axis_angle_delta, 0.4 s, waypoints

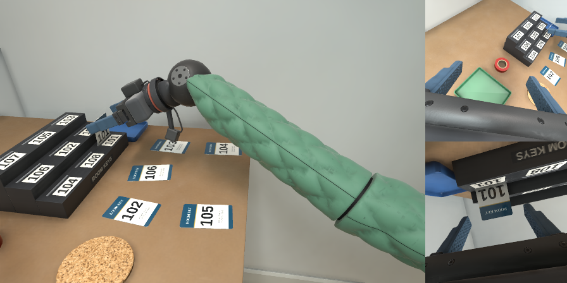R 941 -51 91, 77 50 -40, -55 84 0, 90. L 745 320 211, 71 -34 -62, -46 -89 -4, 110. Camera 410 195 338, 58 -64 -50, -75 -67 -1

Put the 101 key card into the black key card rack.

right position: -4.9 -3.1 7.3; rotation: 0.57 -0.32 0.76 0.1
left position: -0.1 0.0 0.0; rotation: 0.78 -0.61 0.16 0.1
